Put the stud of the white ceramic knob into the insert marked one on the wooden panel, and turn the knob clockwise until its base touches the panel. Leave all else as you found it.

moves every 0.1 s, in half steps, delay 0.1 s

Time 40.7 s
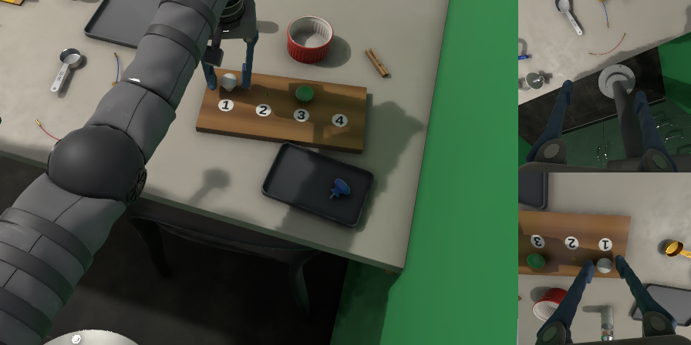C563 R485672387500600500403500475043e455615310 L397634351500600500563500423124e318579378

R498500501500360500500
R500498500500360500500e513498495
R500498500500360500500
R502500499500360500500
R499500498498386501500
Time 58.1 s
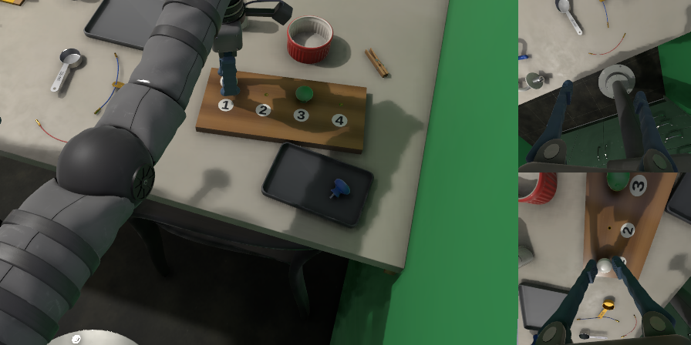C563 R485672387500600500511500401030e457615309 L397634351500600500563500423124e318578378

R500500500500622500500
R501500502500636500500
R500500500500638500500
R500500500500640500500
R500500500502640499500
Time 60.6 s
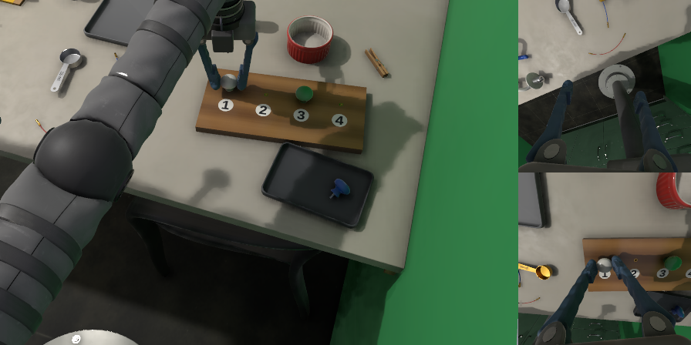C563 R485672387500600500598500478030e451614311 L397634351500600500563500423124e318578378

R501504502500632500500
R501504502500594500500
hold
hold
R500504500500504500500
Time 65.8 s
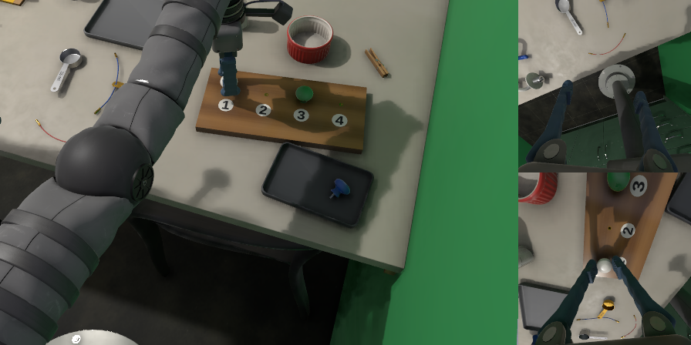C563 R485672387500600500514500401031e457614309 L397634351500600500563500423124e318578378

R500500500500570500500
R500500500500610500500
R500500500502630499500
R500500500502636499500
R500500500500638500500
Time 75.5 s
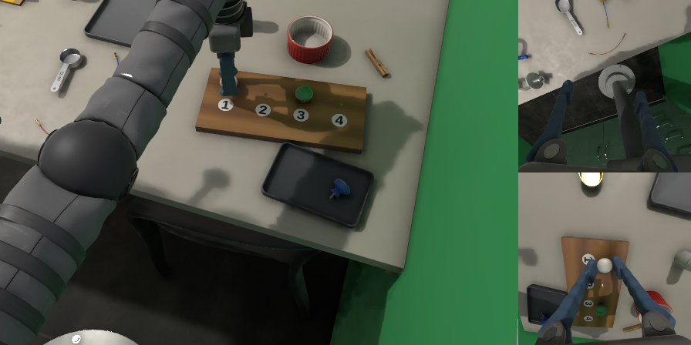C563 R485672387500600500514500599030e452613311 L397634351500600500563500423124e318578378

R502502499500640500500
R502502499500640500500
R500504500500640500500e499508498
R500504500500640500500
R500504500500640500500
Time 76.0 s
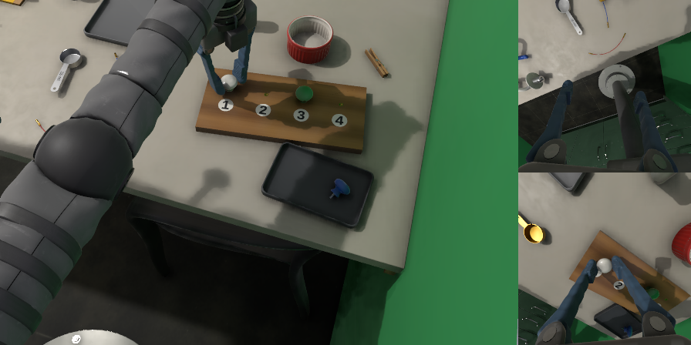C563 R485672387500600500592500539030e451614311 L397634351500600500563500423124e318578378

R500504500500640500500
R500504500500638500500
R500504500500638500500
R500504500500632500500
R500504500500594500500
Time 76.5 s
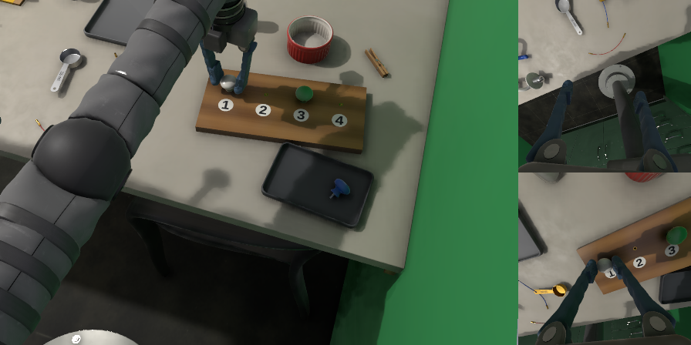C563 R485672387500600500581500441030e450613311 L397634351500600500563500423124e318578378

R500504500500550500500
hold
hold
hold
hold
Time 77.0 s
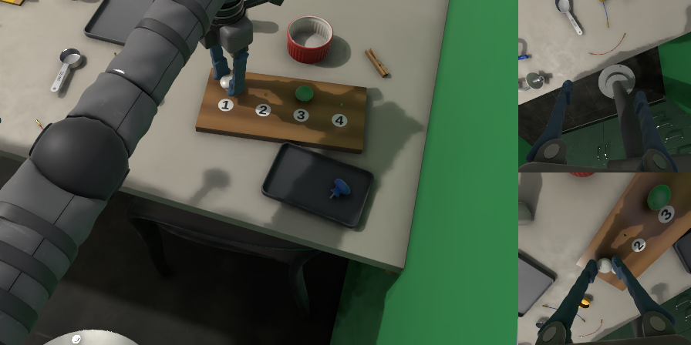C563 R485672387500600500558500419030e450613311 L397634351500600500563500423124e318578378

R500504500500498500513
hold
hold
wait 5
R500498500500476500500
R500498500500432500500
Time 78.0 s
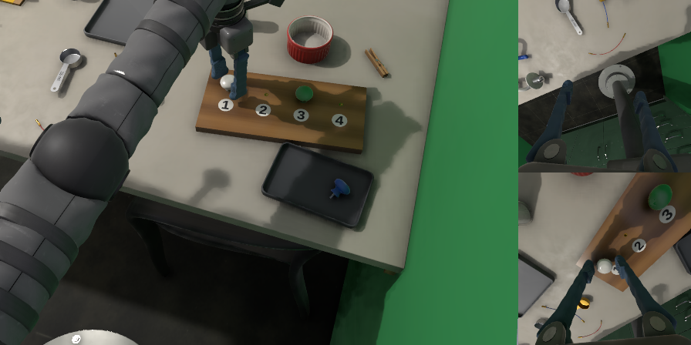C563 R485673387500600500561500421043e450614311 L397634351500600500563500423124e318578378

R500498500500392500500
R500498500500368500500e508504497
R500500500500362500500
R500500500500360500500
R500500500500360500500
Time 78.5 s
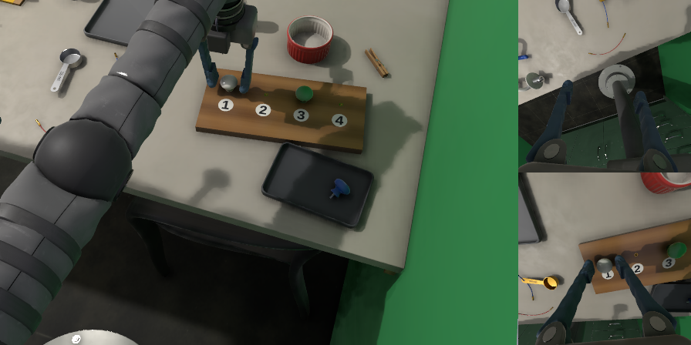C563 R485673387500600500600500498043e451614311 L397634351500600500563500423124e318578378

R500500500500360500500
R500500500500362500500
R500500500500362500500
R500500500500360500500
R500500500500360500500
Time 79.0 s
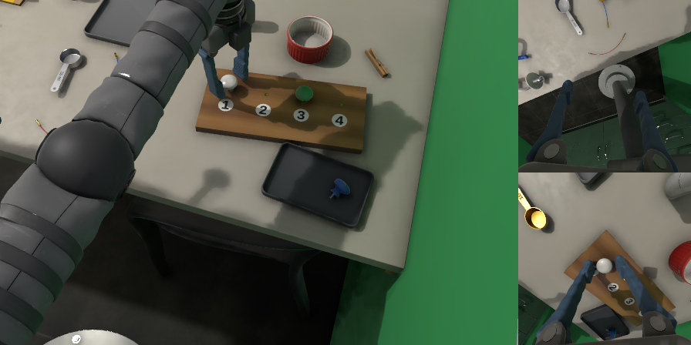C563 R485672387500600500553500585043e451614311 L397634351500600500563500423124e318578378

R500500500500360500500e509504495
R500500500500360500500
R500500500500360500500
R500500500500360500500
R500498500500360500500
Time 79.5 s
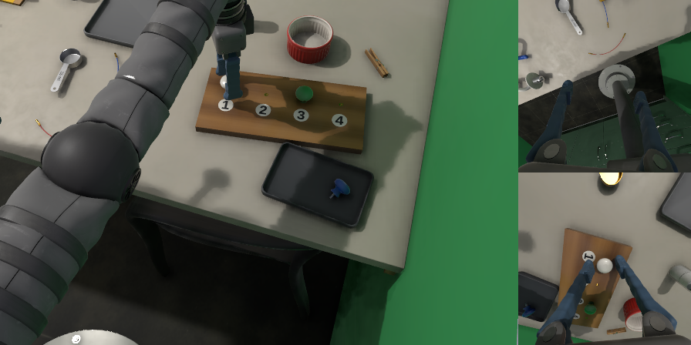C563 R485672387500600500454500589043e453614310 L397634351500600500563500423124e318578378

R500500500500362500500
R500500500500362500500
R500500500500360500500
R500500500500360500500
R500500500500360500500e512502496
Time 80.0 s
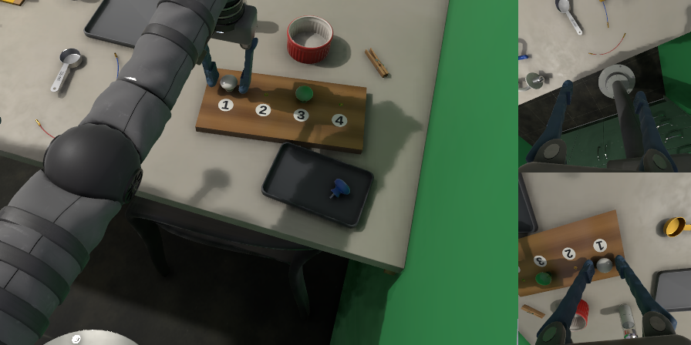C563 R485672387501600500400501506043e453615310 L397634351500600500563500423124e318578378

R500500500501360502500
R502500499500360500500
R500500500498360501500
R498498501498362501500
R500498500500362500500
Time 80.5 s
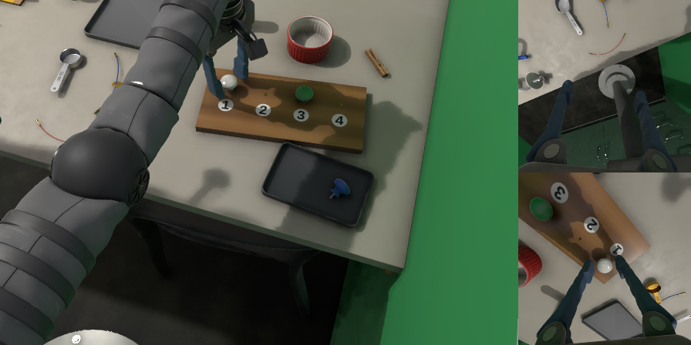C563 R485672387500600500444500417043e455614309 L397634351500600500563500423124e318578378

R502500499501362502500
R500500500500384500500
R500500500500428500500
hold
hold
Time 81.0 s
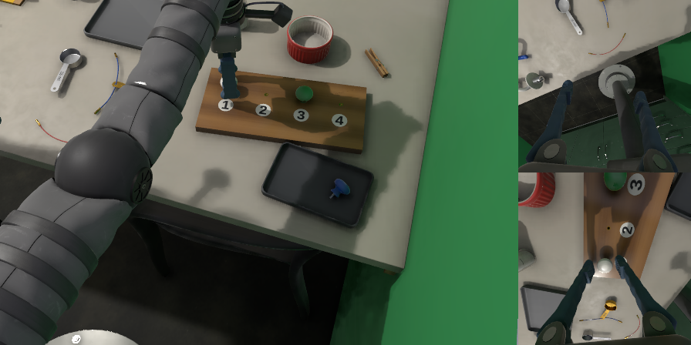C563 R485672387500600500513500401043e456615309 L397634351500600500563500423124e318578378

R500500500498500501484
hold
R500498500500500500500
hold
R500500500
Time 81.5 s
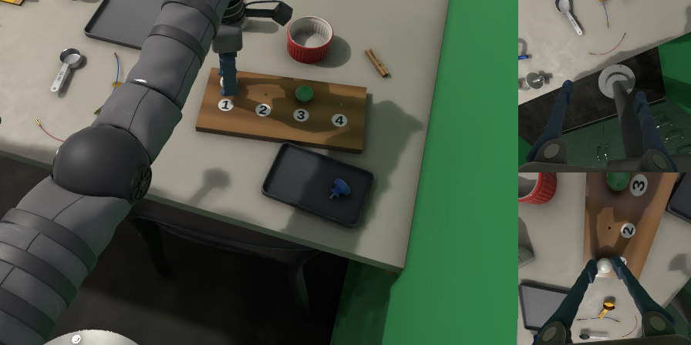C563 R485672387500600500513500401030e456615309 L397634351500600500563500423124e318578378

hold
R500500500500526500495
R500500500500568500500
R500500500500608500500
R500500500500630500500
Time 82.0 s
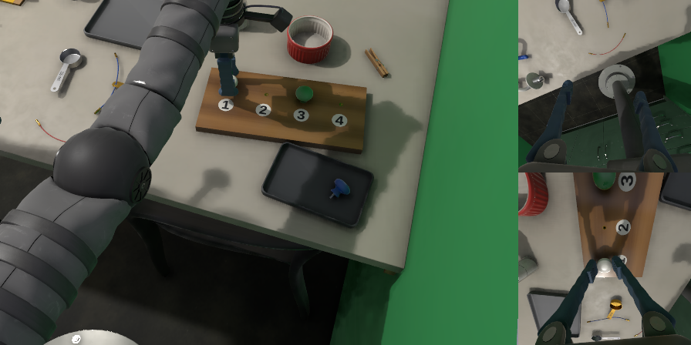C563 R485672387500600500482500402030e455615309 L397634351500600500563500423124e318578378

R500500500500638500500e500502500
R500500500500640500500
R500502500500640500500
R500502500500640500500
R500502500500640500500
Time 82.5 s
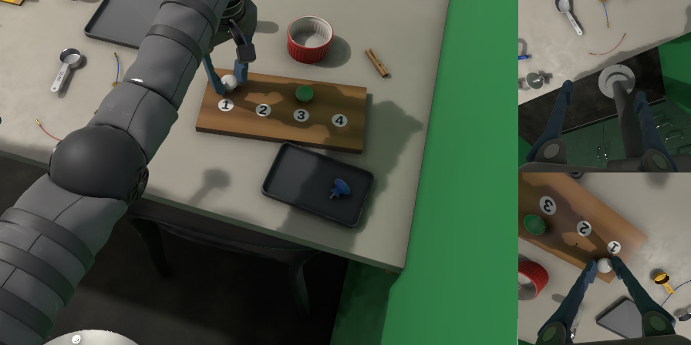C563 R485672387500600500406500465030e455614310 L397634351500600500563500423124e318578378

R500502500500640500500
R500502500500640500500
R500502500500638500500
R500502500500638500500
R500502500500640500500
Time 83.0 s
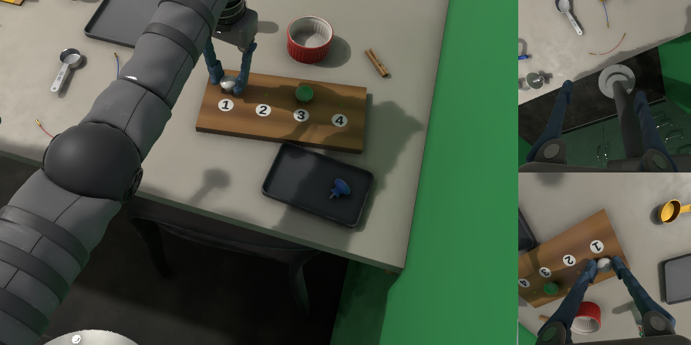C563 R485672387500600500422500562030e453614310 L397634351500600500563500423124e318578378

R500502500500640500500
R500502500500640500500
R500502500500640500500
R500502500500640500500e500502500
R500502500500640500500e502502499
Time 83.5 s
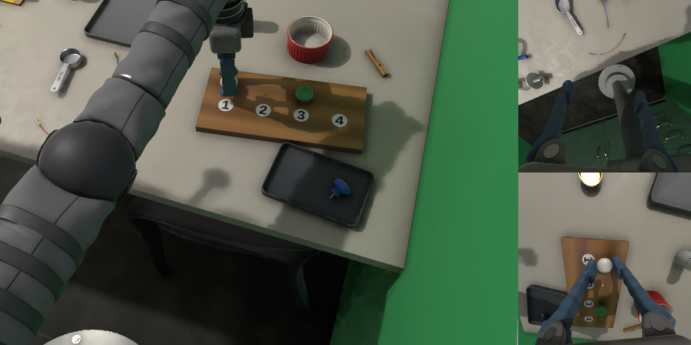C563 R485672387500600500514500599030e452614311 L397634351500600500563500423124e318578378

R500502500500638500500
R500502500500640500500
R500504500500640500500
R500504500500640500500
R500504500500640500500
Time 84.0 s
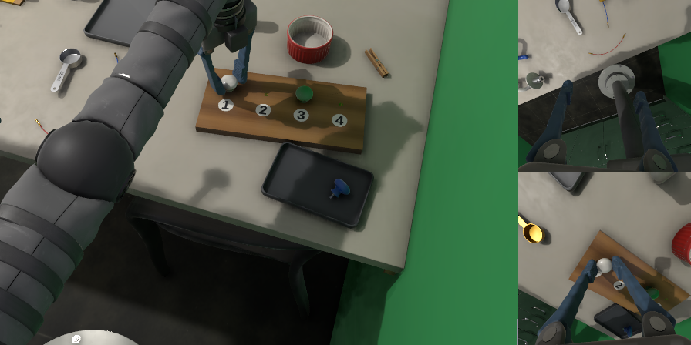C563 R485672387500600500592500539030e451614311 L397634351500600500563500423124e318578378

R500504500500638500500
R500504500500640500500
R500504500500640500500
R500504500500640500500
R500504500500614500500
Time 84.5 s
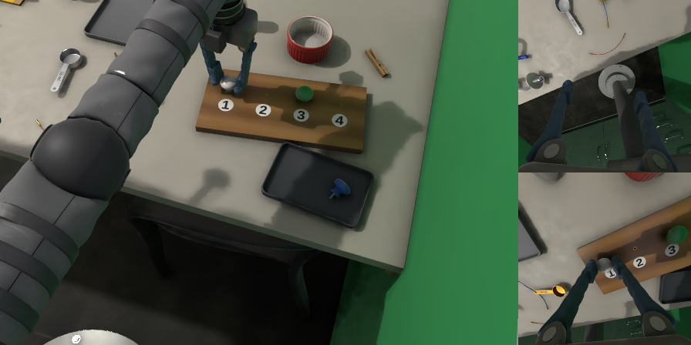C563 R485672387500600500580500440030e450613311 L397634351500600500563500423124e318578378

R500504500500570500500
hold
hold
R500504500500502500500
hold
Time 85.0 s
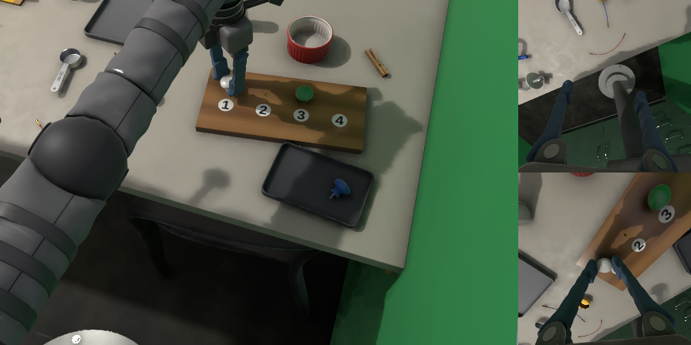C563 R485672387500600500558500419030e450613312 L397634351500600500563500423124e318578378

hold
R500504500500498500513
hold
hold
hold
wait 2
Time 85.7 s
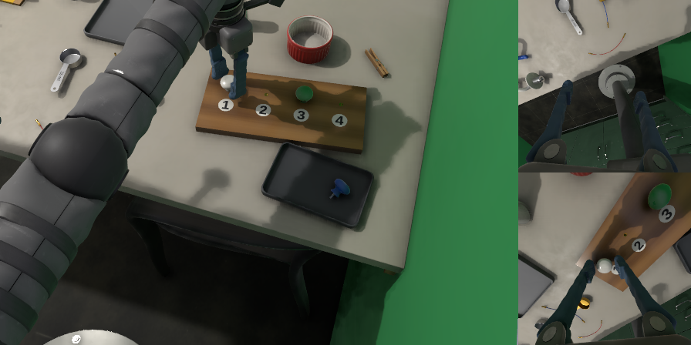C563 R485673387500600500558500419043e449614311 L397634351500600500563500423124e318578378

R500498500500492500500
R500498500500454500500
R500498500500410500500e508502497
R500500500500378500500e509504495
R500500500500364500500
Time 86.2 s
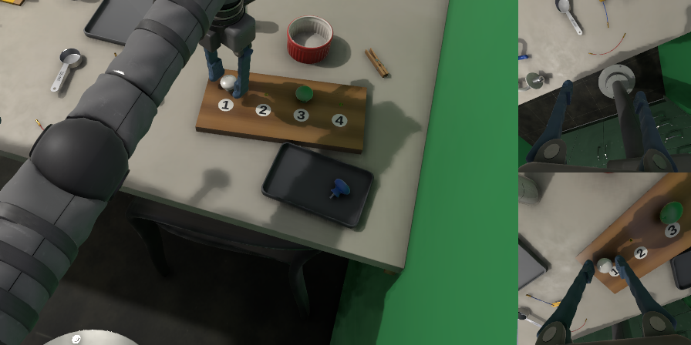C563 R485673387500600500586500449043e450614311 L397634351500600500563500423124e318578378

R500500500500362500500
R500500500500360500500
R500500500500360500500
R500500500500360500500
R500500500500360500500
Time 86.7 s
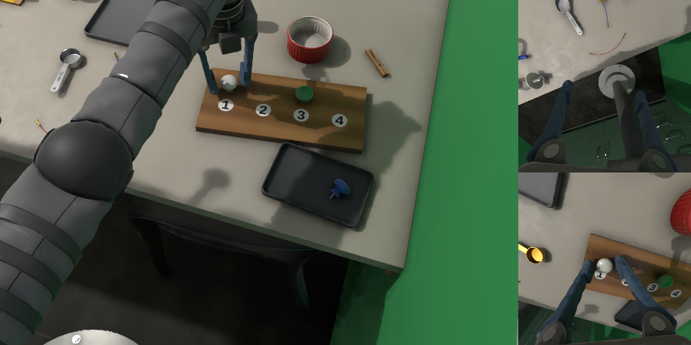C563 R485673387500600500588500548043e451614311 L397634351500600500563500423124e318578378

R500500500500362500500
R500500500500362500500
R500498500500360500500e510500497
R500498500500360500500
R500500500500360500500
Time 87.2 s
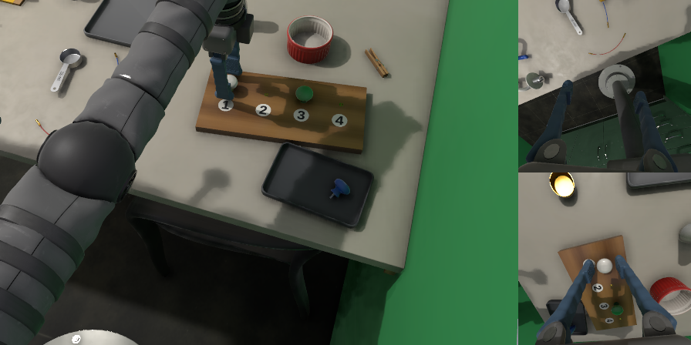C563 R485672387500600500504500600043e452614310 L397634351500600500563500423124e318578378

R500502500500360500500
R500500500500360500500
R500500500500360500500
R500500500500360500500
R500500500500362500500
